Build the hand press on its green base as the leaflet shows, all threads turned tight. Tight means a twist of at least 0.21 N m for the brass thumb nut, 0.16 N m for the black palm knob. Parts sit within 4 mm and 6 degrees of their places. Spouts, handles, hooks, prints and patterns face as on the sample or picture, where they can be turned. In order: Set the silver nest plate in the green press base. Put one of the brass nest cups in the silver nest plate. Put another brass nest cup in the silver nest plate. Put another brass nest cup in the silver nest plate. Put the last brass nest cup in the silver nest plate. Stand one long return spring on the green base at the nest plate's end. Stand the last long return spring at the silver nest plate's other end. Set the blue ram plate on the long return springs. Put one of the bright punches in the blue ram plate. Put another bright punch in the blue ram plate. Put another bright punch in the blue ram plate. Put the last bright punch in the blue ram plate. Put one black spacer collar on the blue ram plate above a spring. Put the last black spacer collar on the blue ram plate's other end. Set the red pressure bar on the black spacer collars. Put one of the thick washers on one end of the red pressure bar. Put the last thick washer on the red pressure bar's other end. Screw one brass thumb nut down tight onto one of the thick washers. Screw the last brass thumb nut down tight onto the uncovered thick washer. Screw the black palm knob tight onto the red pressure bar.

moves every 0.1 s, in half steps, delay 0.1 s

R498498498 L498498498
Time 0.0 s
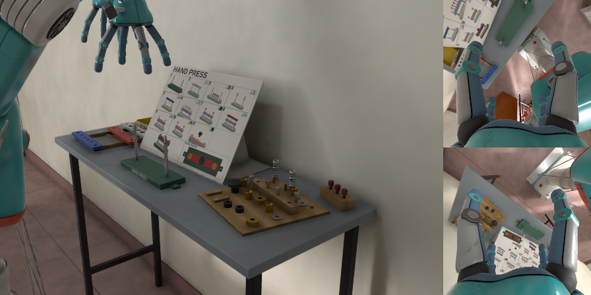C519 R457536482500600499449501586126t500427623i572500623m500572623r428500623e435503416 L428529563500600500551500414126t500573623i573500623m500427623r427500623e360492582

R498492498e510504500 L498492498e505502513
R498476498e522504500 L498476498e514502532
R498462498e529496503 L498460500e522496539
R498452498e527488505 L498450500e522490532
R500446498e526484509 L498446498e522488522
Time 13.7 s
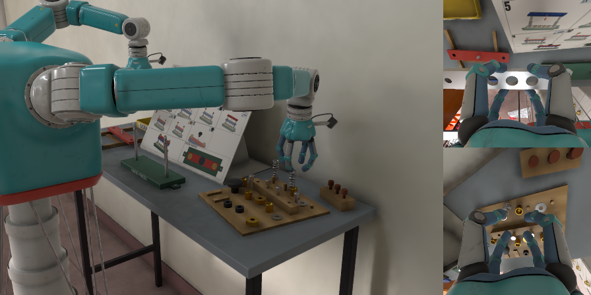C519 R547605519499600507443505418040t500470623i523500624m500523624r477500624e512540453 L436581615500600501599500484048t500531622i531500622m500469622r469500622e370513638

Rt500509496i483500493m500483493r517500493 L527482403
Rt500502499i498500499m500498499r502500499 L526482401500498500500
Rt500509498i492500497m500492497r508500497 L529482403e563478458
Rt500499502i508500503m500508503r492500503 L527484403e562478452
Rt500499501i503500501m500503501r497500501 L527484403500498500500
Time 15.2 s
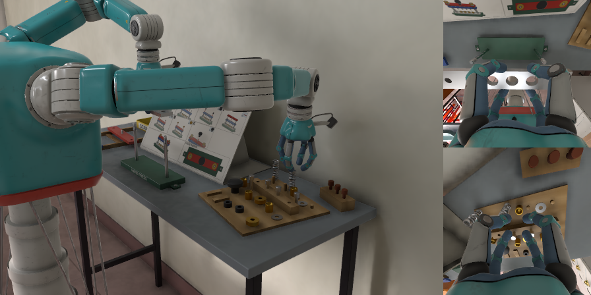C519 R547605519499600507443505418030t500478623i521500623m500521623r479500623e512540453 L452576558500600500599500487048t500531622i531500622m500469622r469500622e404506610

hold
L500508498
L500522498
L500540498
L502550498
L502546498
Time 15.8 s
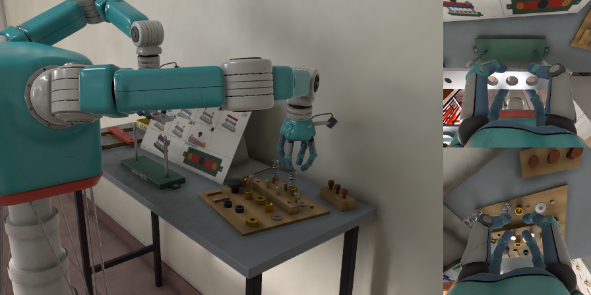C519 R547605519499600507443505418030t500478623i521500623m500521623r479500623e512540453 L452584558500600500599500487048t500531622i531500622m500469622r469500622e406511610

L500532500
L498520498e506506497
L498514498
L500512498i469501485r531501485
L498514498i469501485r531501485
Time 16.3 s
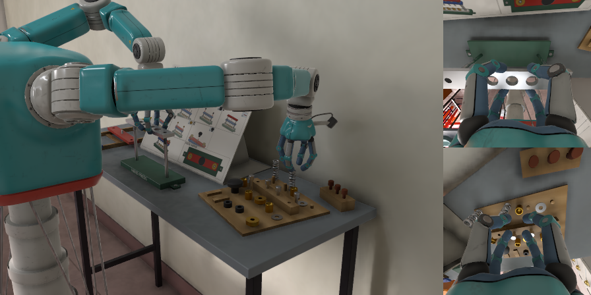C519 R547605518499600507443505418030t500478623i521500623m500521623r479500623e512540453 L453592558500600500599500487048t500531622i531500622m500469622r469500622e408514609

L498526500i469501485r531501485
L498540500i469501485r531501485
L500546498i469501485r531501485
L500548498i469501485r531501485
L498550498i469501485r531501485
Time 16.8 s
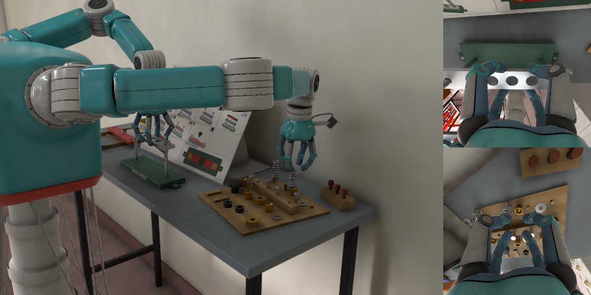C519 R547605519499600507443505418030t500478623i521500623m500521623r479500623e512540453 L453604558500600500599500487048t500531622i531500622m500469622r469500622e411520609

L498550500i469501485r531501485
L500548500i469501485r531501485
L500548498i469501485r531501485
L498540500i469501485r531501485
L498528500i469501485r531501485
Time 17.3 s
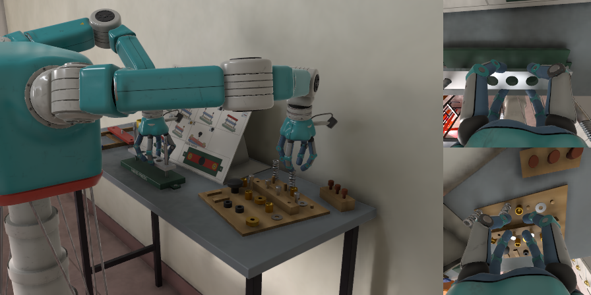C519 R547605519499600507444505418030t500478623i521500623m500521623r479500623e512540453 L453618558500600500599500487048t500531622i531500622m500469622r469500622e414529608

L500518500i470501485r531501485
L500510498i470502485r531501485
L498504500i470502486r531502485
L498500500i469502485r531502485
Li469502485m499531485r531502485
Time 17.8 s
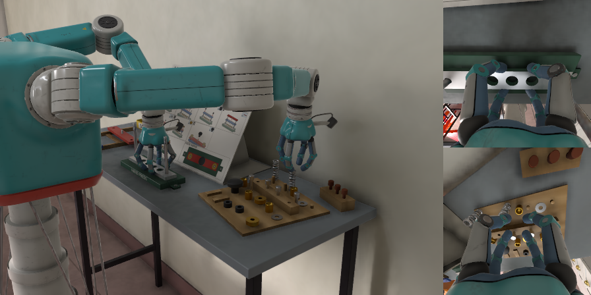C519 R547605518499600507443505418030t500478623i521500623m500521623r479500623e512540453 L453621558500600500599500487048t500531622i531500622m500469622r469500622e415531608

Li469502485m499531485r531502485
Li470502485m499531485r531502485
Li470502485m499531485r531502485
Lt500483493i476501490m499524490r524501490
Lt500494498i491500498m500509498r509500498
Lt500501500i501500500m500499500r499500500
Lt500502500i502500500m500498500r498500500
Lt500503500i503500500m500497500r497500500
Lt500503500i503500500m500497500r496500500
Lt500507501i507500501m500493501r493500501
Li508500501m500492501r492500501
Li508500501m500492501r492500502
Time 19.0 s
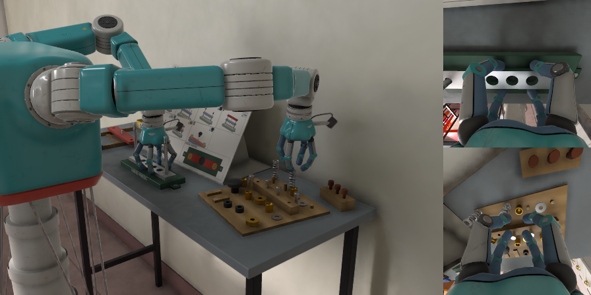C519 R547605519499600507444505418030t500478623i521500623m500521623r479500623e512540453 L453621558500600500599500487063t500539623i538500623m500463623r463500622e415531608

Li507500500m500493500r493500501
Li505500500m500495500r493500501
Li501500500
Li498500500m500502500
Li497500500r494500501
Li497500500
R500500498 Li497500500
R500510498 Li499500500
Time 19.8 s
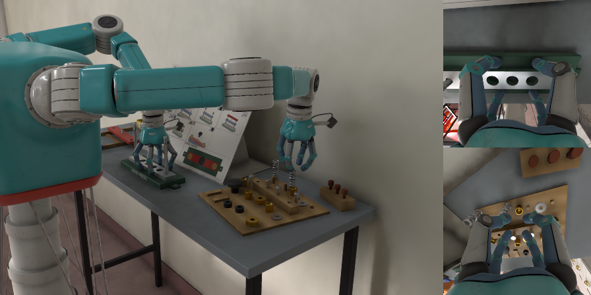C519 R547605519499600507444505418030t500478623i521500623m500521623r479500623e512540453 L453621558500600500599500487069t500540623i541500623m500458623r459500623e415531608

R500522498 Lm500501500
R500540498 Lr495500501
R498552500
R498546500 Lr495500502
R500534500 Lr496500502
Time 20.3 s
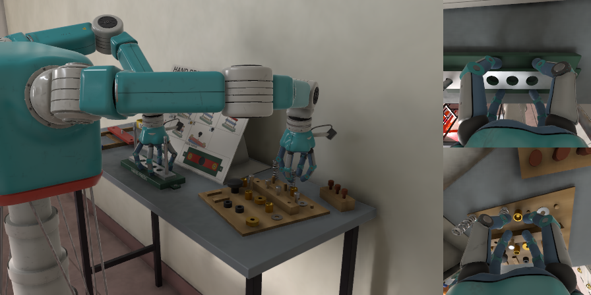C519 R547617519499600507444505418030t500478623i521500623m500521623r479500623e512546454 L453621558500600500599500487068t500540623i541500623m500459623r459500623e414531608

R500524498
R498518498
R498508498
hold
R500498500
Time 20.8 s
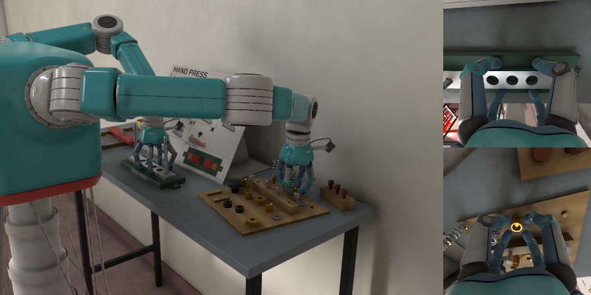C519 R547621518499600507444505418030t500478623i521500623m500521623r479500623e512548454 L453621558500600500599500487068t500540623i541500623m500459623r459500624e414531608

Rt500509500i491500500m500491500r509500500
Rt500505499i497500499m500497499r503500499 Lr496500500
Rt500506497i491500496m500491496r509500496
Rt500505500i494500500m500494500r506500500
Rt500503501i497500501m500497501r503500501
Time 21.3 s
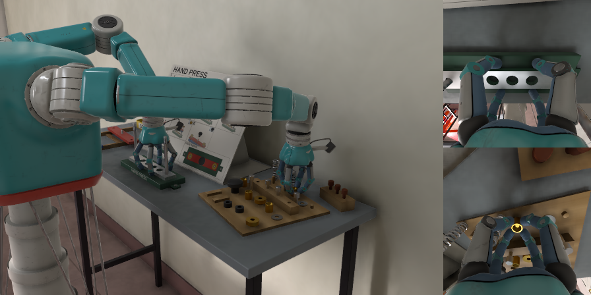C519 R547621518499600507444505418017t500485622i515500622m500515622r485500622e512548455 L453621558500600500599500487068t500540623i541500623m500459623r459500623e414531608

Rt500499500i500500499m500500499r500500499
Rt500502497i495500496m500494496r506500496
Rt500506495i490500493m500489493r511500493
Rt500507496
Rm500491495
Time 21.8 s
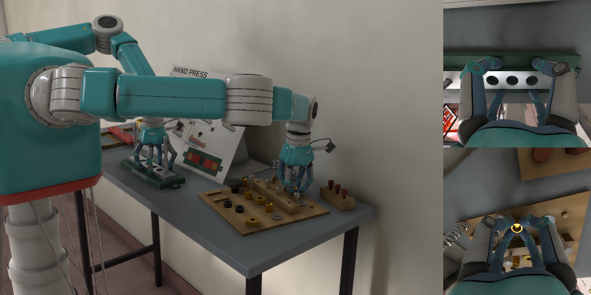C519 R547621518499600507444505418014t500486621i514500621m500514621r486500622e512548455 L453621558500600500599500487068t500540623i541500623m500459623r459500623e414531608

Ri491500496r509500495
hold
Rm500492496
hold
Lr497500501
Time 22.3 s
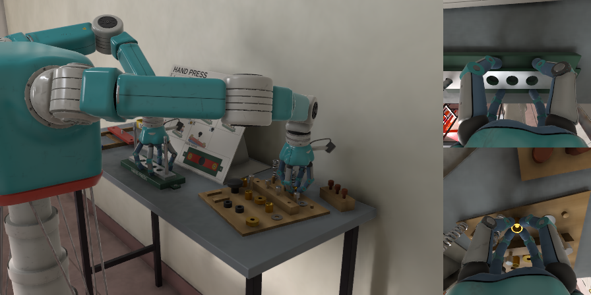C519 R547621518499600507444505418014t500486621i514500621m500514621r486500621e512548455 L453621558500600500599500487068t500540623i541500623m500459623r459500623e414531608

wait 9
R500486498 L498490498
R498472498 L497478496r497500501
R496454501 L499454496r501500500
R492440501 L500434498
R479426508500498500500 L498414498r503500499e482446503
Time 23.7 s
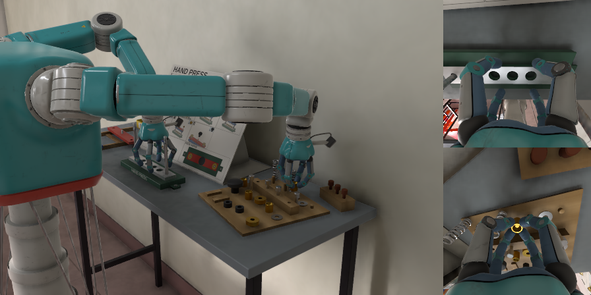C519 R546613519499600507444505418014t500486621i514500621m500514621r486500621e512544453 L453612558500600500599500487068t500540623i541500623m500459623r458500624e413525609

R461420518498496500500 L496402501e476438504
R436436528498492500500 L486400511
R418462538500490500500 L470408526t500502500i501500500m500499500r499500500
R408480544500488500500 L452438546
R407488546500488500500 L437470563500502500500t500501500
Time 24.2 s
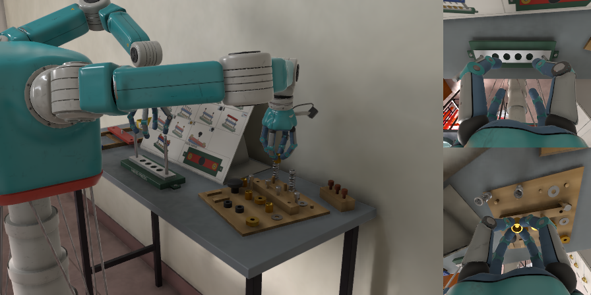C519 R531599526499600506449505414014t500486621i514500621m500514621r486500621e511537455 L449590562500600500599500487069t500541623i541500623m500459623r459500623e402510616

R407492546500488500500e500492533 L428492573i501500500
R405494546500488500500e500492541 L424506573
R405492544500488500500i491499495r508499496e498494545 L424510573500502502500
R407492544500488502500 L426508573
R408492544500488502500 L426508573500502500500
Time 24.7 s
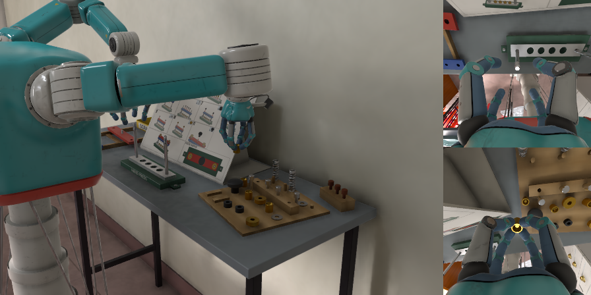C519 R503598541498600506460504408014t500486621i514500621m500514621r486500621e511535466 L427590585500600500599500485070t500542623i542500623m500458623r459500623e379510633

R407490546500488500500 L426510573e400506539
R405492546500488500500i491499496r509499496 L426510573
R407492544500490500500 L426508571500502500500
R407492544500490500500 L426508571
R407492544500488500500 L426508573
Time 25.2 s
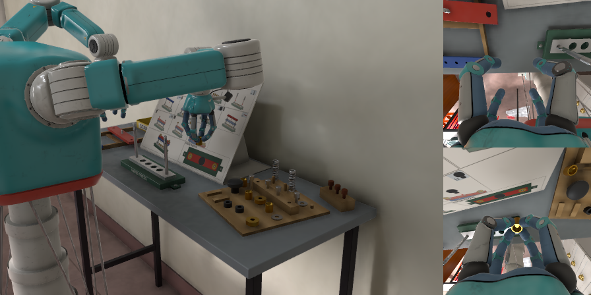C519 R480596553497600505470504405014t500486621i514500621m500514621r486500621e507535485 L409593604501600500599499484070t500542623i542500623m500458623r459500623e348514641

R407492544500488502500i491499496r509499496 L426508573500502500500
R407492544500488502500i491499496r509499496 L426510573
R407494546500488500500i491499496r509499496 L428514573
R408500544502488500500i491499495r509499495 L431520568
R418520540502490500500i491499495r509499495 L445534553500502502500
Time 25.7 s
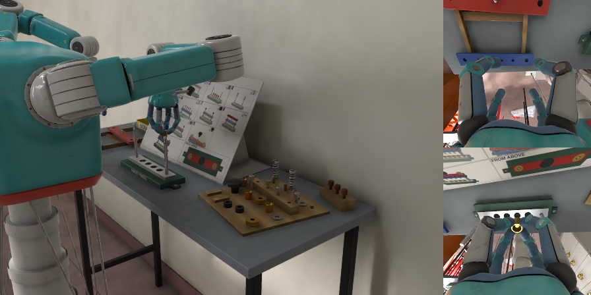C519 R454595566496600505481504402014t500486621i514500622m500514621r486500622e497535506 L389597625501600500599499483070t500542623i542500623m500458623r459500623e319520638

R433540533500492500500i491499495r509499495 L462546538
R459556520500494500500i491498496r509498496 L481540520
R479562510i491498496r509498496 L493526505
R492548501i491498496r509498496 L500512498
R498530498i491498495r509498496
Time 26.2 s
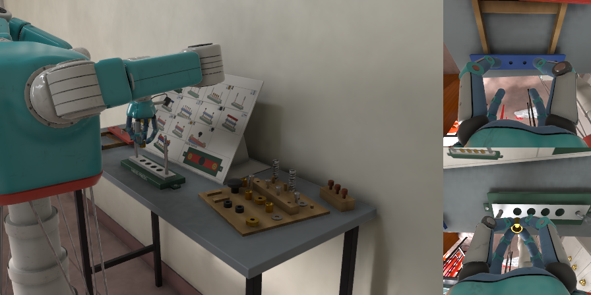C519 R441610572496600505487504401014t500486621i514500621m500514621r486500621e489543515 L382607632500600500598500482070t500542623i542500623m500458623r459500623e316523637

R500512498i491498495r509498495
R500502500i491498495r509498495
Ri491498495r509498495 L500496500
Ri491498496r509498496
Ri491498496r509498496
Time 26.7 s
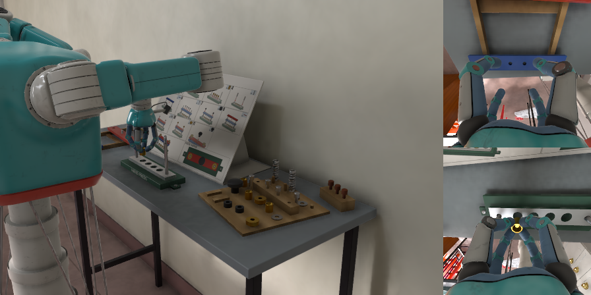C519 R441612573496600505487504401014t500486621i514500621m500514621r486500621e489544515 L382607632500600500598500482070t500542623i542500623m500458623r459500623e316523637

Ri491498496r509498496
Ri491498495r509498495
Ri491498495r509498495
R498498498i491498495r509498495
R498506498i491498496r509498496
R498516498i491498496r509498496
R500518500i491498496r509498496
R500514500i491498495r509498496
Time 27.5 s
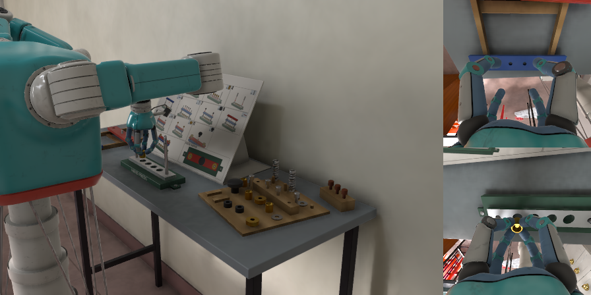C519 R441615573496600505487504401014t500486621i514500621m500514621r486500621e489546516 L382607632500600500598500482070t500542623i542500623m500458623r459500623e316523637

R498510500i491498495r509498496
R498510498i491498495r509498495
R498510498i491498496r509498495
R498510498i491498496r509498495
Ri491498496r509498496
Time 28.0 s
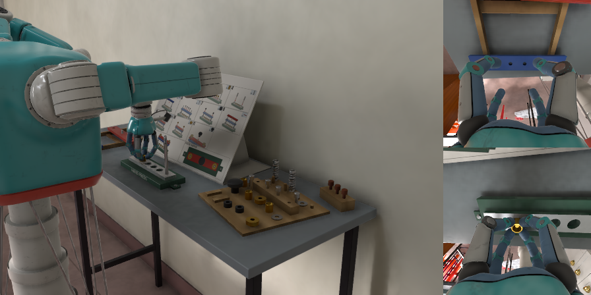C519 R441619573496600505487504401014t500486621i514500621m500514621r486500621e489548516 L382607632500600500598500482070t500542623i542500623m500458623r459500623e316523637

R500500500i491498495r509498496
Ri491498495r509498496
Ri491498495r509498496
Ri491498496r509498496
Ri491498496r509498495
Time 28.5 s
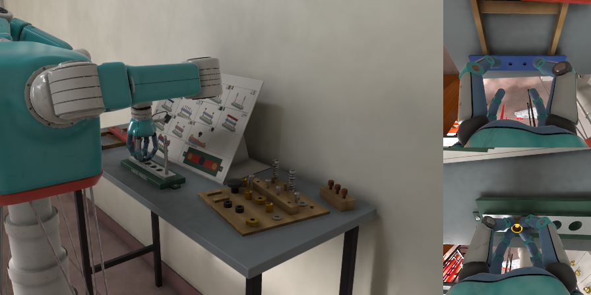C519 R441619573496600505487505401014t500486621i514500621m500514621r486500622e489549516 L382607632500600500598500482070t500542623i542500623m500458623r459500623e316523637

Rt500504498i493498497m500494497r507498497
Rt500501499i498499499m500498499r502499499
Rt500499500i501500500m500501500r499500500
Rt500498500i502500500m500502500r498500500
R500494498
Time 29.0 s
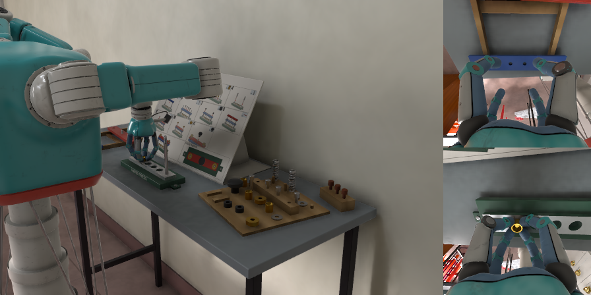C519 R441619573496600505487505401018t500484622i516500622m500516622r484500622e489549516 L382607632500600500598500482070t500542623i542500623m500458623r459500623e316523637

R500486498
R498474498
R498456498t500499500i501500500m500501500r499500500
R498436498t500498501i502500501m500502501r498500501
R500416498t500498501i503500501m500503501r497500501
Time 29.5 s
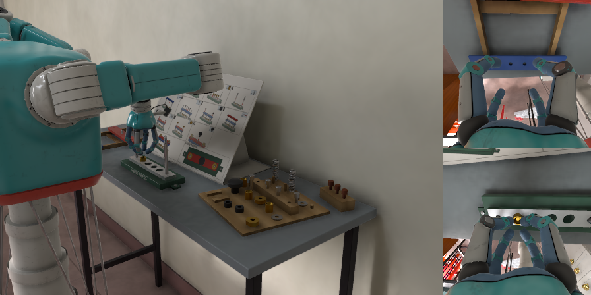C519 R441609572496600505487505401020t500483622i517500622m500516622r483500622e489543515 L382607632500600500598500482070t500542623i542500623m500458623r459500623e316523637

R502402498t500498501
R512400488i502500501m500502501r498500501
R526410475t500497501i503500501m500503501r497500501
R549444456498502500500
R568478440r498500500e550482430
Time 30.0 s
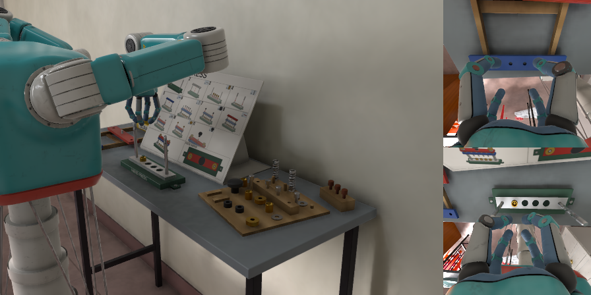C519 R448587567496600505486504401027t500479623i520500623m500520623r480500623e495530508 L382607632500600500598500482070t500542623i542500623m500458623r459500623e316523637

R577500433498502498500
R577512433m500501500
R577518433498504498500
R577518433
R577518433
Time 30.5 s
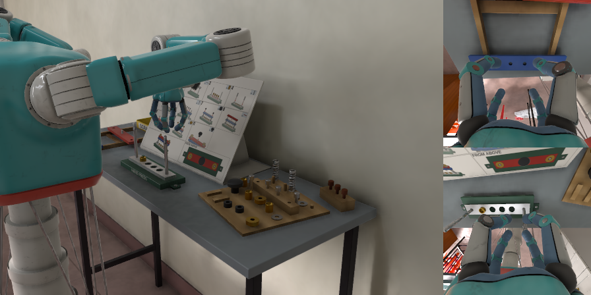C519 R471591546497600503483503401029t500479623i521500623m500521623r479500623e507531484 L382607632500600500598500482070t500542623i542500623m500458623r459500623e316523637

R577518433500502498500
R577516433498504498500
R575516433
R575518435498502498500
R577518435
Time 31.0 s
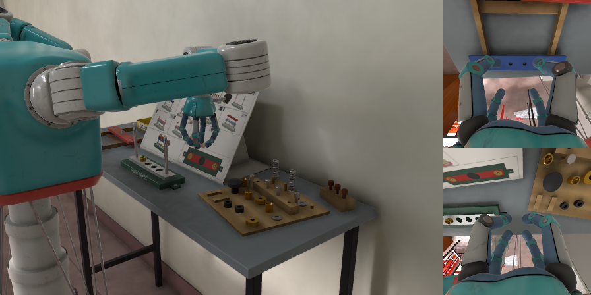C519 R492596528498600502481502402029t500479623i521500623m500521623r479500623e511534459 L382607632500600500598500482070t500542623i542500623m500458623r459500623e316523637

R577516433500504498500e493498422
R577516433500504498500e490494427 Le502494500
R577516435498502498500
R577516435498502498500
R575516435500504498500
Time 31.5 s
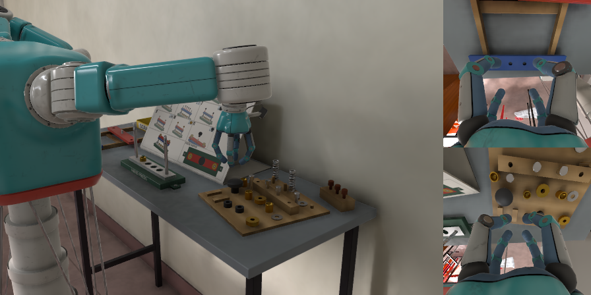C519 R512601511499600501479501402029t500479623i521500623m500521623r479500623e508534439 L382607632500600500598500482070t500542623i542500623m500458623r459500623e316522637

R573518435500504498500
R566520441
R554522453498502498500
R533522471
R516518487
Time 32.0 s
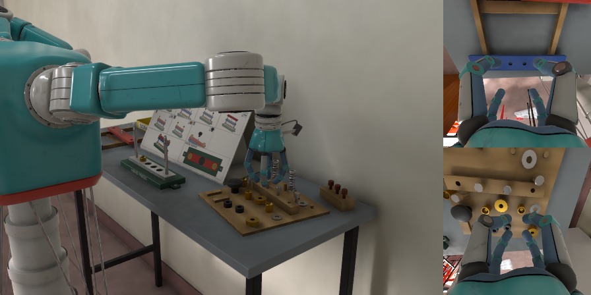C519 R528608496500600500476500403029t500479623i521500623m500521623r479500623e505536430 L382607632500600500598500482070t500542623i542500623m500458623r459500623e317522637

R505508493
R500500498
hold
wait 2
R498506500
R498518500
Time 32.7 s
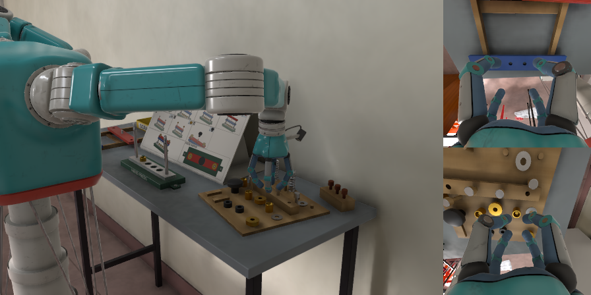C519 R529609496500600500476500403029t500479623i521500623m500521623r479500623e505536430 L382607632500600500598500482070t500542623i542500623m500458623r459500623e316522637

R498532500
R498540500
R500534498
R500526498
R498520500
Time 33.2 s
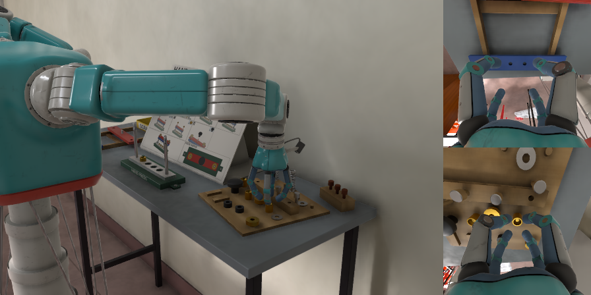C519 R528618496500600500476500403029t500479623i521500623m500521623r479500623e506541431 L382607632500600500598500482070t500542623i542500623m500458623r459500623e316522637

R498514500e501502504
R500506498e500496502
hold
hold
Rt500505500i496500500m500496500r504500500
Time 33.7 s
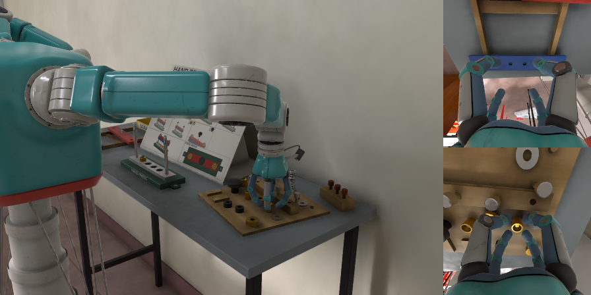C519 R528621496500600500477500403029t500479623i521500623m500521623r479500623e507541432 L382607632500600500598500482070t500542623i542500623m500458623r459500623e316522637

Rt500511500i489500500m500489500r512500500
Rt500504498i494500498m500495498r505500498
Rt500503500i497500500m500497500r502500500
Rt500503499i497500499m500497499r503500499
R498498500t500507498i492500497m500492497r509500497
